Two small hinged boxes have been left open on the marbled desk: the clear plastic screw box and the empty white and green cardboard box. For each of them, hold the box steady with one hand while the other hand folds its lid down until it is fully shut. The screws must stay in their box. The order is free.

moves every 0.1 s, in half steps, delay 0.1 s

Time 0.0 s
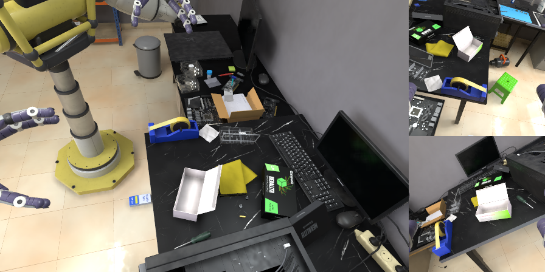C549 R403648343597518518508543410202t529383735i529616735m471616735r471384735e244716359 L467626504522540411408479468201t529617735i529383734m471383734r471617734e480684646

hold
R510506504499500501500 L509500483500500503500
R524518507497500506500 L523502458498500507500
R539530512494502508500 L539504431498500513500
R548536515493502510500 L547504416497500517500
R555540519491502511500 L551502409495500518500
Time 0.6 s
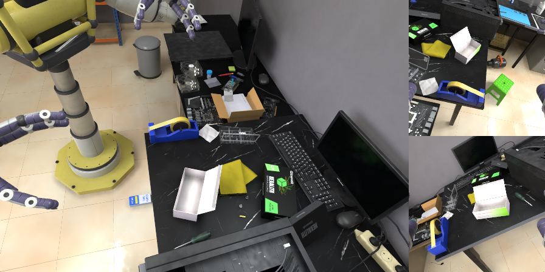C549 R410653346596524516505540408202t529383735i529616735m471616735r471384735e245711355 L473626492518542411410471468201t529617735i529383734m471383734r471617734e482684635

R561544519491504511500 L555504402495500518500e510514412
R562546521491504511500 L555506399495500518500e506516414
R559546521491502511500 L554504400494498517500e503514419
R560546522491502511500 L555506402494496517500e500512422
R562548521493502513500 L555514405494496517500
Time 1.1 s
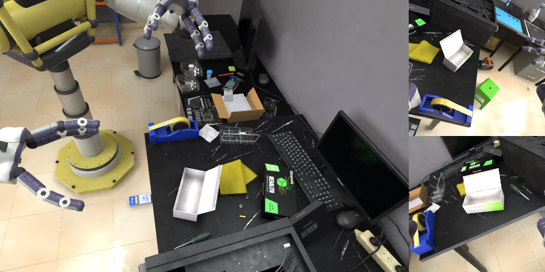C549 R427666351593536511499533406202t529383735i529616735m471616735r471384735e251701346 L487628466510543410416455469201t529617735i529383734m471383734r471617734e485685613

R563546522491502514500 L554516403494498517500
R563546522490502513500e565492478 L555520402494498517500
R562548521491504511500e572508488 L557526403493496515500
R560546522491502511500e578514494 L552532405493496515500
R563546522493502513500 L552536407493496515500
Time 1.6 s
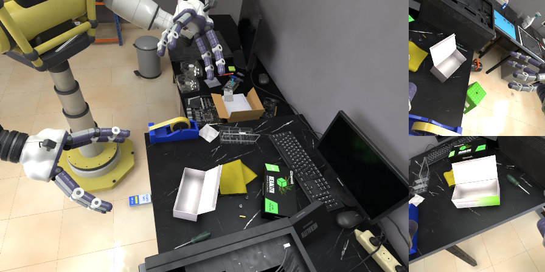C549 R443678356588548506493524403202t529383735i529616735m471616735r471384735e269700341 L500634440502542409425441471201t529617735i529383734m471383734r471617734e483686593

R565546521493502513500 L554540409494494517500
R565548524491502514500 L552544407494494517500e480516436
R563548522490502513500 L551548409494496514500e478516435
R565548524491502511500 L550554410494496514500e477514436
R566548522493504513500 L549558413496494515500e477512439
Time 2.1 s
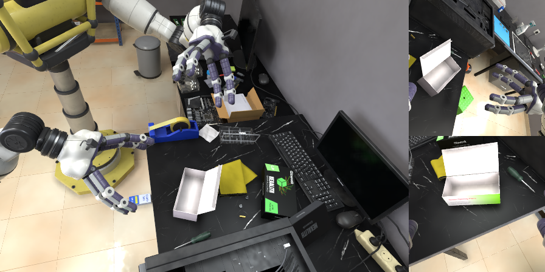C549 R459691361581558500489516402202t529383735i529616735m471616735r471384735e291703342 L513645416495540408435429473201t529617735i529383735m471383734r471617734e479687576

R566546522491504514500 L549560413496494515500
R566546522490502513500 L549560416496494513500
R565546524491502511500 L549560416496494513500
R563546522491502511500 L548560414497494514500
R559544521491504511500 L548558417497494514500
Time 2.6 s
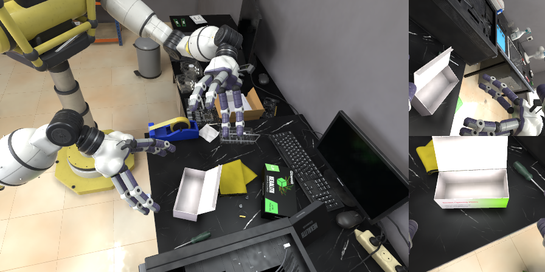C549 R476704366574567493485507401202t529383735i529616735m471616735r471384735e314705347 L525660394489536407446420475201t529617735i529383735m471383735r471617734e474683558

R555538519493502510500 L546556422497494514500
R545532518494502508500 L541548430497492511500
R537526512496502507500 L533538443500492508500
R524518510496502504500 L523524464501492504500
R511506506
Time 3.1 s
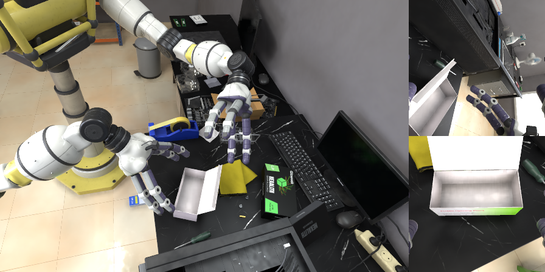C549 R486712369568572488483500401202t529383735i529616735m471617735r471384735e328705352 L534671378486533407455414476201t529617735i529383735m471383735r471617734e469672542

L504502499
hold
hold
hold
R507520499503500509500e520500509
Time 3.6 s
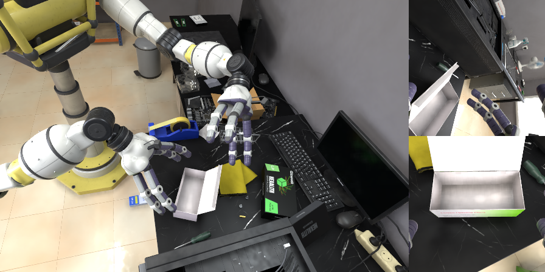C549 R487712370568572488483500402202t529383735i529617735m471617735r471384735e328705352 L534671377489534407455414475201t529617735i529383735m471383735r471617735e469673542

R511544497504500518500e534498515
R511562497503500517500
R507560499501500510500
R500550500
R500540500
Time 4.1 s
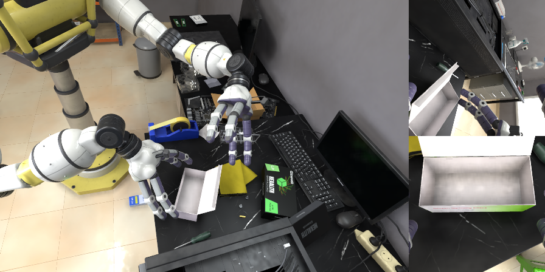C549 R488726369560579490483500401202t529383735i529617735m471617735r471384735e332706355 L534671377489534407455414475201t529617735i529383735m471383735r471617734e469673542

R500522500
hold
L500500500
hold
Rt500506500i500494500m500494500r500506500 L500502497
Rt500505501i500498501m500498501r500502501 L499512490
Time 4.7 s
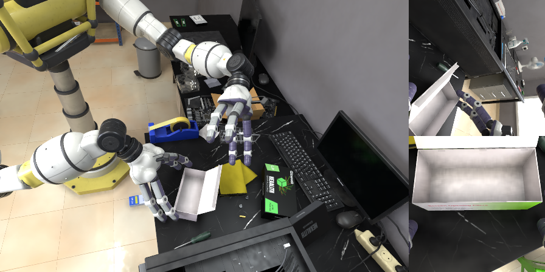C549 R488728369561579490483500401202t529383735i529616735m471616735r471384735e331707355 L534671377489534407455414475201t529617735i529383735m471383735r471617735e469673542

Ri500494502m500494502r500506502 L497522480
Rt500503500i500496500m500496500r500504500 L498530475
Rt500502499i500497499m500497499r500503499 L499530476
R500500500t500502499i500499498m500499498r500501498 L499530476
Rt500502499i500498499m500498499r500502499 L495530474
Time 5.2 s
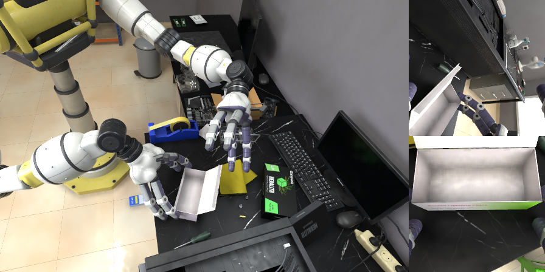C549 R488728369561579490483500401193t529391735i529609735m471609735r471391735e331707355 L534677372488533406455414475201t529617735i529383735m471383735r471617735e466671537

Rt500503500i500497500m500497500r500503500 L490526476
Rt500502501i500496501m500496501r500504501 L485522481
Rt500505502i500492502m500492502r500508502 L473510490501500501500e489526497
Rt500508502i500487503m500488503r500512503 L463500499
L453488504503502503500
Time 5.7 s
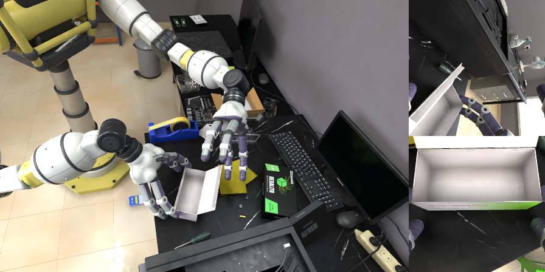C549 R488728369561579490483500401187t529393735i529605735m471602736r471398736e331707355 L529682368488534407456414475201t529617735i529383735m471383734r471617735e464675535

Rt500508501i500488502m500493501r500507501 L450480503504502504500
Rt500506501i500490502m500497500r500503500 L446472499506506509500
Rt500504500i500492501m500501499r500499499 L446472496508508511500
Rt500503501i500495501m500505499r500495499 L442480495510508513500
Rt500502501i500497501m500507499r500493499 L441494493511508514500
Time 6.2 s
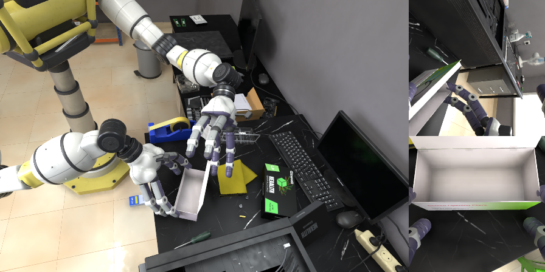C549 R488728369561579490483500401185t529394735i529604735m471595737r471405737e331707355 L516677368484538409461413471201t529617735i529383735m471383734r471617735e464677537

Rt500502501i500498501m500506499r500494499 L441510493511508514500
Rt500502501i500499501m500505499r500495499 L446524493511508511500
Rt500501500i500499500 L453536492510506510500
Rm500503499r500497499 L461542491510506510500
L475542491508506509500
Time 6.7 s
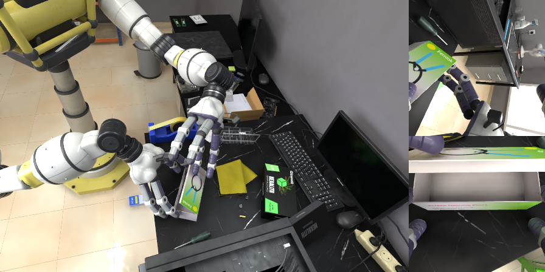C549 R488728369561579490483500401187t529393735i529606735m471602736r471398736e331707355 L501683366476545414468412464201t529617735i529383735m471383735r471617735e462678534

L482540493508504509500e485494479
L490532493507502507500
L493526493507502504500
Rm500501499r500499499 L499516496
L500512500
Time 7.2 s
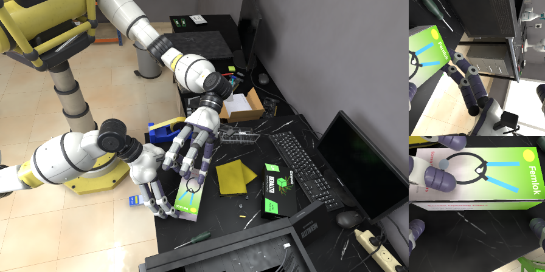C549 R488729369561579490483500401188t529393735i529606734m471604735r471396735e331707355 L498691364470548417473413459201t529617735i529383734m471384735r471617735e459676530

Rt500501500m500501500r500499500 L500510500
L500510500
Lm500498499
Ri500499500
Lm500497499
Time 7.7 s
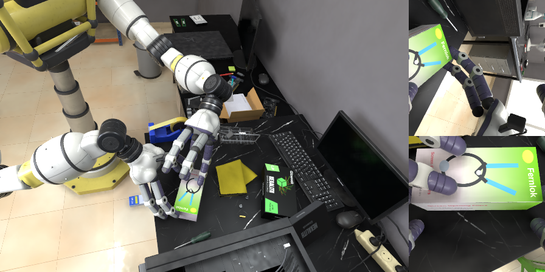C549 R488729369561579490483500401188t529393734i529606734m471605735r471395735e331707355 L497693364470548418473413459201t529617735i529383735m471385735r471617735e459676530

Lm500497499
hold
L500502500m500496499
L500504500
Ri500498501 L500506500
hold
L500506500m500494498
Rm500499500r500501500
Rt500502500i500496500m500498500r500502500 Lm500493497
hold
Ri500497500 L500502500m500492496
Ri500498501 L500488500m500491496
Rt500501501 L501472504
Rt500501500i500499500 L504460510m500495498
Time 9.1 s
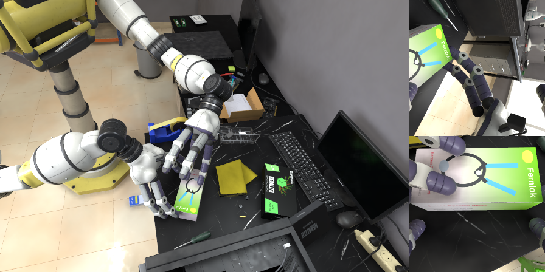C549 R488729369561579490483500401187t529393734i529606734m471603735r471397735e331707355 L498692364470549418473413459201t529617735i529383735m471380733r471617735e460676530

Rt500499500i500501500m500501500r500499500 L505458517m500503501
Rt500497500i500503500m500504500r500496500 L509458530499502499500m500505502
Rt500495500i500505500m500506500r500494500 L511458545497504494500
Rt500492501i500510500m500512500r500488500 L513460571497506486500e527530557
Rt500493500i500508500 L513468591496508479500e533542571
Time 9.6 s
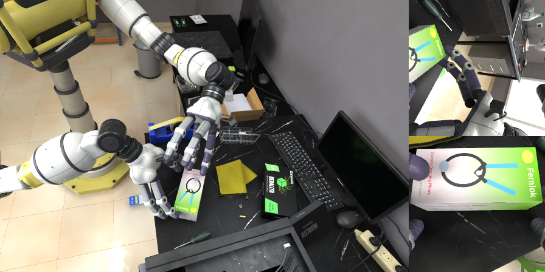C549 R488729369561579490483500401197t529389734i529611734m471608735r471392735e331707355 L500681372472549418469414459201t529617735i529383735m471382734r471617735e465678539

L515470602495510474500m500501501e535542583
R500496500t500499500 L514472606495512474500e535534585
R493474501i500499501 L512470605495512477500e533526583
R487448504 L514472603496512476500e528520581
R486422508503502500500 L518474608496514473500e527516582
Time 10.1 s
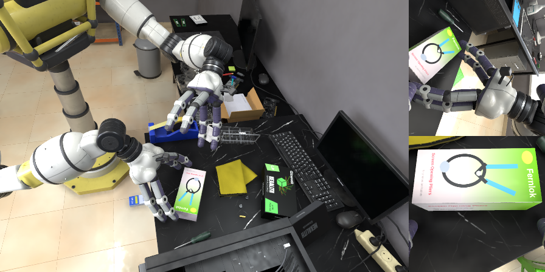C549 R488727369561579490483500401202t529383734i529617734m471616735r471384735e330707354 L503674396479552417449422464201t529617735i529383735m471383735r471617735e472687558

R497412514506506500500 L522478606496514473500e524514582
R526418527514510500500 L529490605496514473500e521514582
R556430540521516499500 L537500604496514470500e517516584
R574440548525518498500 L547514600495514469500
R580446551525520498500e594486554 L554528593495514469500
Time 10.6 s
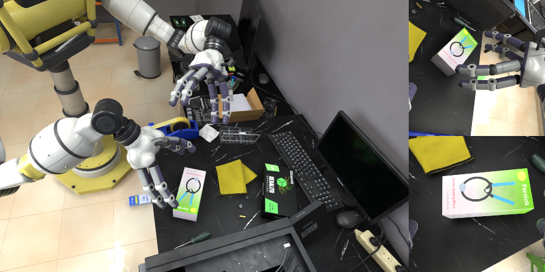C549 R493705376562578494475513404202t529383734i529617735m471617735r471384735e345700358 L511670426487553416424440474201t529617735i529383735m471383735r471617735e479694585

R580450551524520496500 L561542580495512469500
R580454551524522493500 L565552568496510470500
R580456551524522493500 L568564556496510470500
R581458552524522493500e573484558 L570570549496508473500e488528545
R584460552526520492500e568486562 L572576539495508474500e485530534
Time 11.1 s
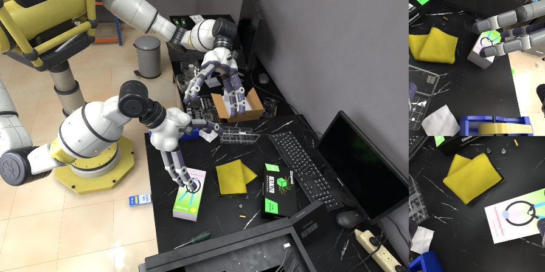C549 R514692389563577501458536416202t529383734i529617735m471616735r471384735e367694372 L527683444494552415408465485201t529617735i529383735m471383735r471617735e477700602

R584466552526522492500e564486563 L570576535496506473500t500494500i500506500m500506500r500494500e484528529
R587468552527522491500e560486565 L570578532496504473500t500497501i500502501m500502501r500498501
R587474555527522491500 L570578532498504475500t500496501i500507502m500507502r500494502
R585478554527524491500 L569574531496504476500t500497500i500504500m500503500r500496500
R585484554526524492500 L562566529496502476500t500497499i500503499m500502499r500497499
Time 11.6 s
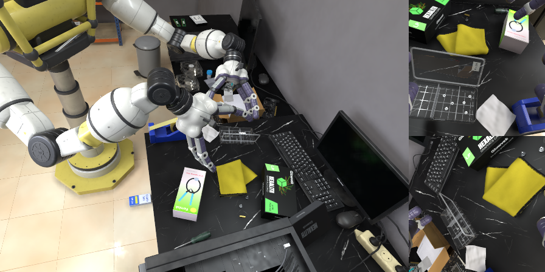C549 R536684403567574509446557438202t529383734i529617735m471616735r471384735e384688389 L546703453498549413401487495198t529612736i529388736m471388736r471612736e474706608

R584484555527522491500e544488566 L549556525497500480500t500498499i500501498m500501498r500499498
R585488557527522491500e537482556 L539544518499500484500t500498500i500502499m500502499r500497499
R583490551524524490500e529474539 L522526509t500497500i500503500m500504500r500497500
R574490545521522490500 L508508503500498497500i500504501m500503501r500496501
R559490538519516490500 Li500501500m500501500r500499500
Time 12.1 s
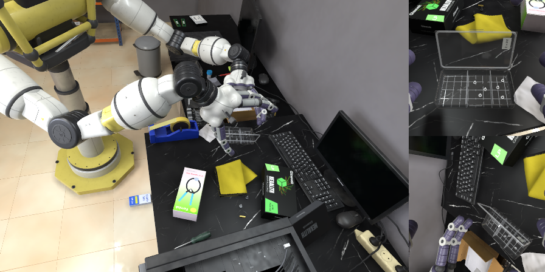C549 R558681417572569512438571466202t529383734i529617735m471616735r471384735e395679403 L557714458502546411400500498188t529607735i529393735m471393735r471607735e473708610

R545494529514512492500e512490521 Lt500499501i500505501m500504501r500495501
R525498515507508493500e506496506 Lt500501500i500499500m500499500r500501500
R508498503 L499500499t500500499m500499500
Lt500500499m500499499r500503499
Lm500500499
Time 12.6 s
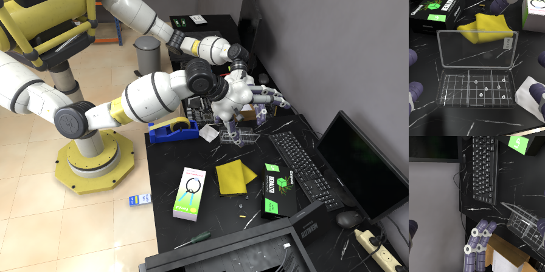C549 R566679423575565512439576477202t529383734i529617735m471616735r471384735e398677406 L556714458503547412400500497187t529607734i529394735m471394735r471606735e472708610

hold
hold
hold
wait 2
R500498500
hold
